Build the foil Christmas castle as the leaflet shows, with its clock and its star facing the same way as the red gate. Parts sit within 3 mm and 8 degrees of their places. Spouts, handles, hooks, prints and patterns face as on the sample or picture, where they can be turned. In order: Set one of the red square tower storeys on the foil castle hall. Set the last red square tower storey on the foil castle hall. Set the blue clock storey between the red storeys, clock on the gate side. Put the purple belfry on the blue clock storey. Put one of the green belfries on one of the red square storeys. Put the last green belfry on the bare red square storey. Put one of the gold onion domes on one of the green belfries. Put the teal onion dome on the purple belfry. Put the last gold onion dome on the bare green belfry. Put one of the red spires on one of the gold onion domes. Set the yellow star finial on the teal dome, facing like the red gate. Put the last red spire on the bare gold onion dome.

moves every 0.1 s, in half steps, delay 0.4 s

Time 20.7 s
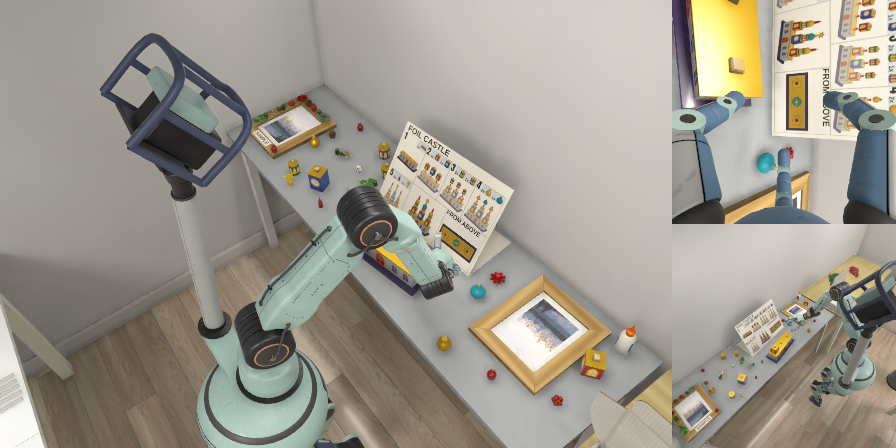C549 R545832498518561577591459511098t500443646i549529646m450529647e496716438

R549504458497538500500
R549504458497538500500
R549504458497538500500
R551504458497538500500
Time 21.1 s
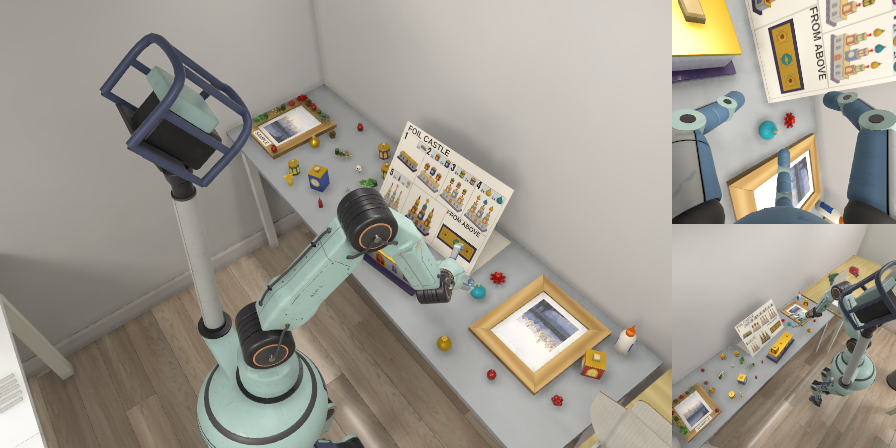C549 R556833488539562568591460485098t500443646i549529646m450529647e496716436

R551504458498538503500
R551506458498540503500
R550506459499538502500
R550506459499538502500
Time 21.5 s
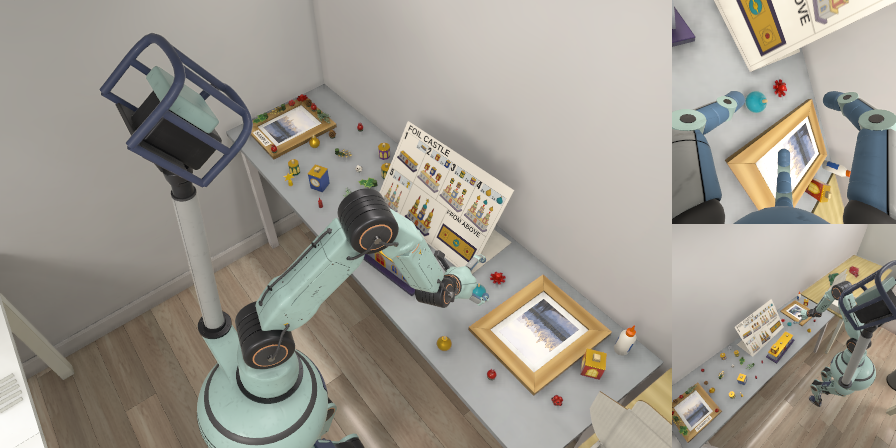C549 R568834479555564554583461461098t500443646i549529646m450529647e496716436

R551506458497538500500
R550506459497538500500
R552506461499538502500
R551506462499538502500
